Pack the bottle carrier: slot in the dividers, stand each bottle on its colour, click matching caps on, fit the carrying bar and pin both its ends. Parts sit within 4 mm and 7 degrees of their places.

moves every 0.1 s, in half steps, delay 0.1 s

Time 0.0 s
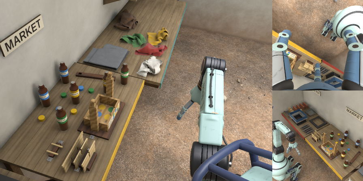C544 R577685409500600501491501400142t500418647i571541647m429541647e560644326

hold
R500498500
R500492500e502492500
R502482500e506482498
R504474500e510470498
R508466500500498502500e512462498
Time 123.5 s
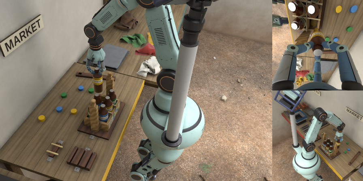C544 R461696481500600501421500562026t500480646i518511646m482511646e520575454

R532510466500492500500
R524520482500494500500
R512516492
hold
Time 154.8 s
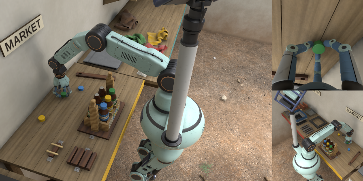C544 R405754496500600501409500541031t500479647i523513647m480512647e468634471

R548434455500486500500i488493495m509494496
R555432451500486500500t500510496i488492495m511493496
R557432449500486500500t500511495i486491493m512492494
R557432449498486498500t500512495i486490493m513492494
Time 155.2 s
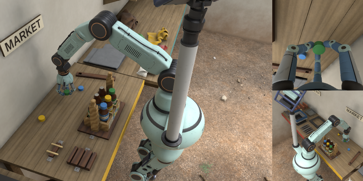C544 R416740486499600501405499532029t500481647i522514647m480511646e476613465

R557432449498486498500
R557434447500486498500m513493494
R559436447500484498500
R559438447498484498500
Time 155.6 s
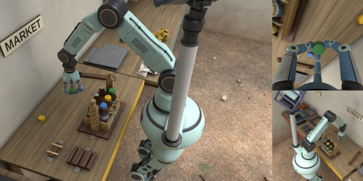C544 R429725474499600501402499521029t500481647i521513646m481511646e487597458

R559440447498484498500
R561442445500484498500
R565448443500482498500
R567456443500480498500
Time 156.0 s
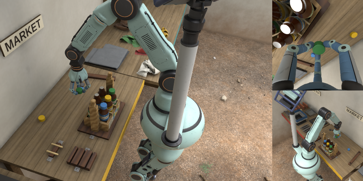C544 R440713463499600500401499510029t500481647i521513646m481511646e498587452

R565474443498482498500
R559492445498484498500
R542512458500488498500
R524524474500490498500
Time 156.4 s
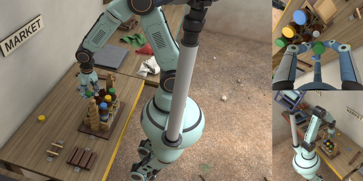C544 R456708449499600500400499495029t500481647i521513646m481511646e511578445

R510518490
R502506498
hold
hold
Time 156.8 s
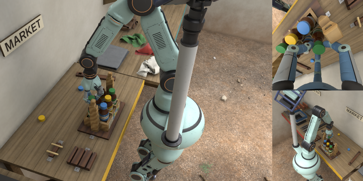C544 R458711447500600500400500492029t500481647i521513646m481511646e509579445

R502510502500500502500t500519490i477485487m522487487
R502520502502500502500t500528483i466479476m533481476
R500524502t500531481i464478473m535479473
R500526500t500528483i466479475m532481476
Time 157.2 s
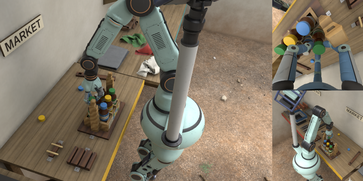C544 R458714447499600501400499492027t500482646i521513646m482511646e507580445

R500526500t500522488i472483483m526484483
R502526500m525485484
R502526500
R500524500
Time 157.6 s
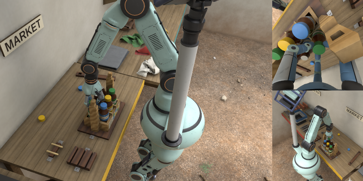C544 R458720447499600501400499492027t500482646i521513646m481511646e503583445

R500524500t500524486i470481480m529483480
R500524500t500527484i467480477m532481477
R500516500t500530482i464478474m535480474
R500504500
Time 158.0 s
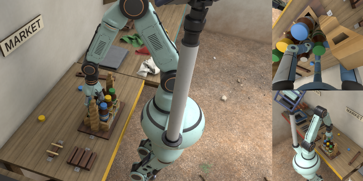C544 R458720447499600501400499492027t500482645i521513645m481511645e502583445

R500488500
R500474500
R500474500
hold
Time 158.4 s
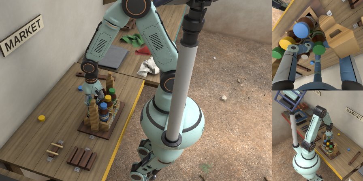C544 R458717447499600501400499492027t500482646i521513646m482511645e505582445

R498496500t500527484i467480477m532481477
Rt500530482i464478473m534479474
hold
hold
R500514500t500516492i480488489m519489489
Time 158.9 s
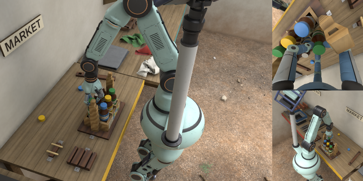C544 R458716447499600501400499492027t500482646i521513646m481511645e506581445

R500526500t500500499i500500501m501500500
R500518500t500498500i502501500m498501500
R502502500t500496500i503502500m497502500
R502480500t500490500i507504500m493504500
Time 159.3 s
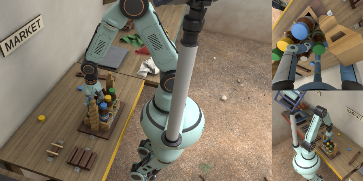C544 R458719447499600501400499492032t500480646i523514646m479512646e503582445

R498462504t500494500i503501500m498501500
R492456518t500489500i507503500m492504500
R482460536i503501500m495503500
R469476558
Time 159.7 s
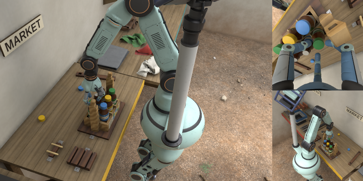C544 R457712450499600501400499492047t500470646i528517646m473515646e509579446

R461494578m498501501
R457514586t500499501
R457530588500500500500
R457542586500500500500
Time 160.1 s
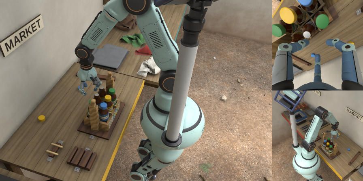C544 R450711465499600501400499492053t500466646i529518646m470517647e505582452

R461548582
R463554580500500500500
R463558578
R465560578
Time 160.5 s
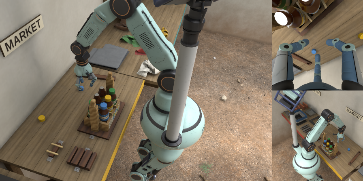C544 R440722485500600499400500492053t500465647i529518646m470517647e491596466

R467562574
R467566572
R467568570
R469568568
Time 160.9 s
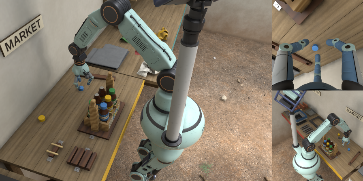C544 R433736502500600499400500492053t500465647i529518646m470517647e482611477

R473564560500502502500
R480554544
R488540526
R494522512
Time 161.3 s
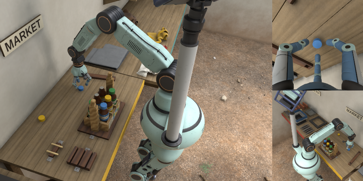C544 R428749514500600499400500492053t500465647i529518646m470517647e478624484

hold
R500500500
hold
R500502500
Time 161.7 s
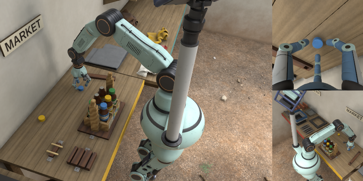C544 R427751515499600499400499492053t500465647i529518646m470517647e477625484

R500516502
R500530502500498498500t500506500i497497501m505497500
R500534502
R500528500t500506500i496497500
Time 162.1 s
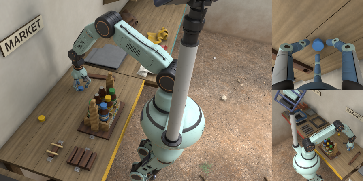C544 R427756515500600499400500492047t500470647i528516647m473516647e476629485

R500516500t500506500i495497500m505497500
R500506500t500506500i494497500m505497500
Rt500506500m505497500
Rt500506500i495497500m505497500
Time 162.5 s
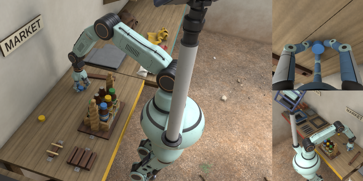C544 R427758515500600499400500492035t500476647i523513647m478513647e475631485

Rt500506500i494497500m505497500
R500498500t500504498i495497498m504497498
R504482496500498500500t500507496i490494495m510494495
R508462488500494500500t500511494i485491492m515492492
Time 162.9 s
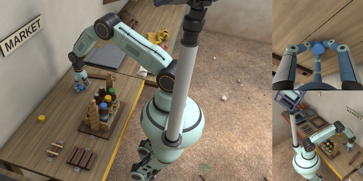C544 R428757515500600499400500491031t500478647i521512647m479512647e476629485

R516442472502488500500
R528430458500480500500
R535424448500476500500
R539424442500476500500
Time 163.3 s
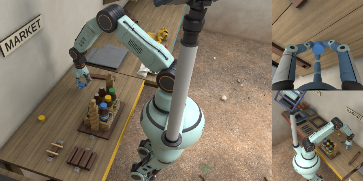C544 R433742506500600500402500478029t500479646i521512647m480511646e481613478

R539424440498476498500
R541426438498474498500
R543430436500474498500
R543432434500474498500
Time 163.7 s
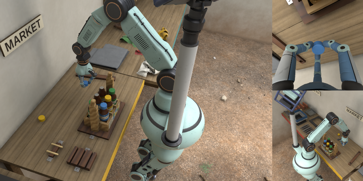C544 R442726493499600501408500460029t500479646i521512647m480511646e491596468

R545434430498474498500
R547438428498476498500
R547442426498476498500
R547448426498476500500
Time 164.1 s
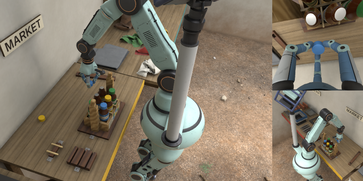C544 R451714479500600501416500445029t500479646i521512647m480511646e501586460

R545466432498478500500
R541484438500480498500
R531506452500484498500
R520520470498490498500
